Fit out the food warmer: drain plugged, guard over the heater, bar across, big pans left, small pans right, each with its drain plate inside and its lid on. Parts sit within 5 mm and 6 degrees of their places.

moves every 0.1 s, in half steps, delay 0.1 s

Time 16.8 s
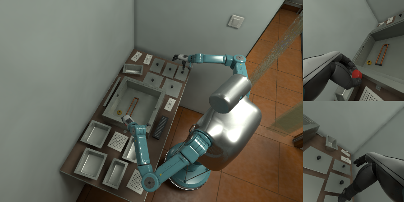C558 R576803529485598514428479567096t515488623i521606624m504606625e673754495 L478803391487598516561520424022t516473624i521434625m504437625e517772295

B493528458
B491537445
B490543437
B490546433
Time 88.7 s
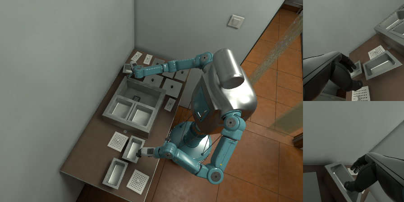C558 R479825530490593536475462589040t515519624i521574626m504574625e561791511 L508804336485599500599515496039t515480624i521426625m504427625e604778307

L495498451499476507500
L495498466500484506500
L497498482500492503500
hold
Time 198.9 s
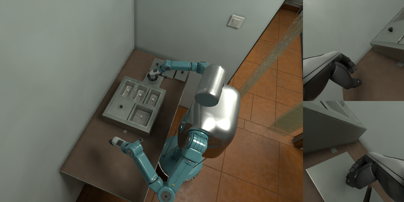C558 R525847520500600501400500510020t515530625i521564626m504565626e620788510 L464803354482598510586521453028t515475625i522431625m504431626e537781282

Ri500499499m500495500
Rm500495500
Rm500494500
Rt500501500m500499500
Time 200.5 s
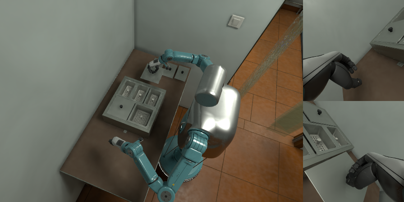C558 R522810512500600501401500510013t515530624i522560625m504558625e618777517 L464803354482598510586521453028t515475625i522431625m504431626e537781282

R459468401
R458484397
R459494395
R461496392
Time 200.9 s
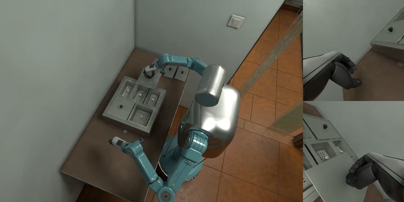C558 R514804491500600500401500510013t515530624i522560625m504558625e603782513 L464803354482598510586521453028t515475625i522431625m504431626e537781282

R466496390
R470496389
R475498388
R478498388
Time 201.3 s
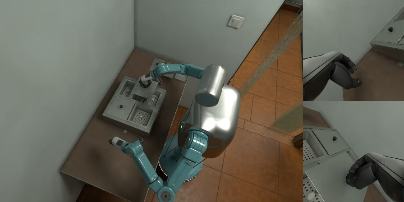C558 R507804468500600500401500510013t515530624i522560625m504558625e587787503 L464803354482598510586521453028t515475625i522431625m504431626e537781282

R482496386
R487496388
R489496387499500502500
R489498387e444500430
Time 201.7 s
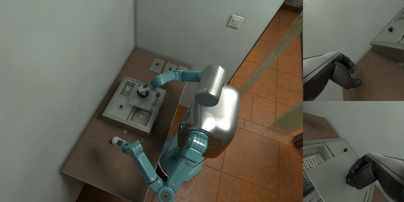C558 R503803444500600500401500510013t515530624i522560625m504558625e573790489 L464803354482598510586521453028t515475625i522431625m504431626e537781282

R490502390e444482446
R492512400e448466462
R493524425e463466481
R497536460e486484495
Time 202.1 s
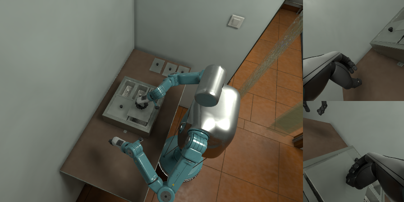C558 R501805422500600500401500510013t515530624i522560625m504558625e562787477 L464803354482598510586521453028t515475625i522431625m504431626e537781282

R499532486e502500501
R501516496
Ri499490497m501496499
R502500501
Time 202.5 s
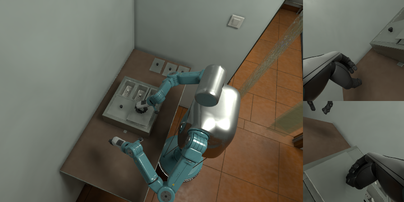C558 R501810418500600500401500510013t515530624i522560625m504558625e560786476 L464803354482598510586521453028t515475625i522431625m504431626e537781282

hold
hold
hold
hold
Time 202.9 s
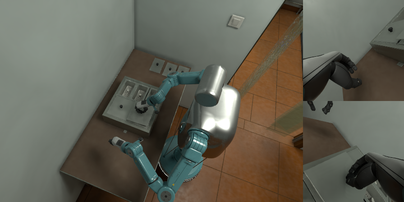C558 R501810419500600500401500510014t515530624i522560625m504558626e561786477 L464803354482598510586521453028t515475625i522431625m504431626e537781282

hold
R504514501503504497500
R507530501505506494500
R506532500505506494500
R503522500
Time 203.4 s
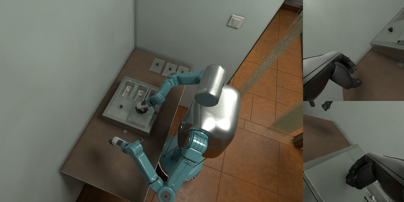C558 R502813419502600502401502512014t515530624i522560625m504558626e561787476 L464803354482598510586521453028t515475625i522431625m504431626e537781282

R498512499
R494506498t502514496i499490496
R493502496
R493500496
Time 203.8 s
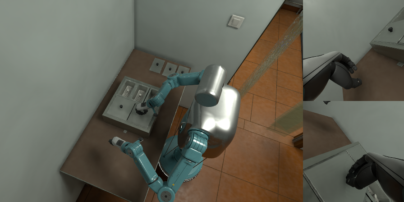C558 R502817419503600503401503514014t515530624i522560625m504558625e561788475 L464803354482598510586521453028t515475625i522431625m504431626e537781282

R497500497497500503500
R500502500498500506500
R503504503498500506500
R503504503498500506500
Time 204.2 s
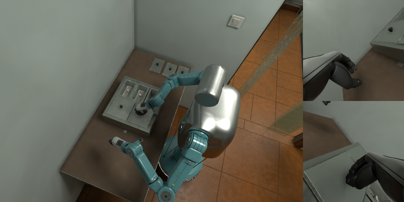C558 R501817418501600502401501514014t516530624i522560625m504558626e562788475 L464803354482598510586521453028t515475625i522431625m504431626e537781282

R502504501
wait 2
Rt501507498i499495498m500498499
R500500500t499500500i500500501m500500501
R500498500t500499500i500501500m500501500
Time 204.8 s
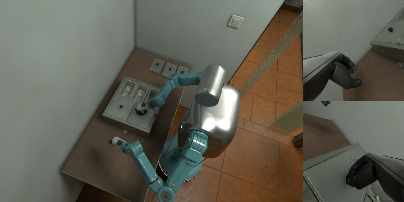C558 R501818418499600501401498514014t515530624i522560625m504558625e563789476 L464803354482598510586521453028t515475625i522431625m504431626e537781282

R500496500t500499500i500501500m500502500
R500492500t500498499i500502499m500502499
R500484500t500498500i500503500m500503500
R500474500t500494500i500507500m500510500
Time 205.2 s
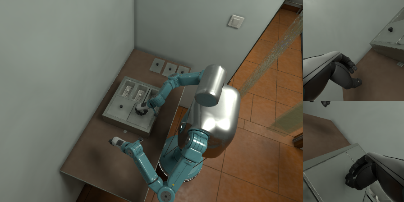C558 R501817418499600501401499514019t515527624i522562625m504560625e563789476 L464803354482598510586521453028t515475625i522431625m504431626e537781282

R502466501t500496500
R502460515498500499500t500499500
R505458536497502497500e496468539
R510470570492502493500e512462571
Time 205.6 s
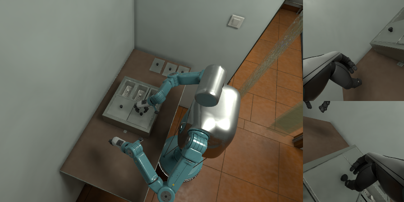C558 R502809420499600500401499514030t515524624i522569625m504569626e561787476 L464803354482598510586521453028t515475625i522431625m504431626e537781282

R515484598489504488500e539474587
R519490612485504484500i499500500e555486586
R519488615483504483500
R519488615483504483500
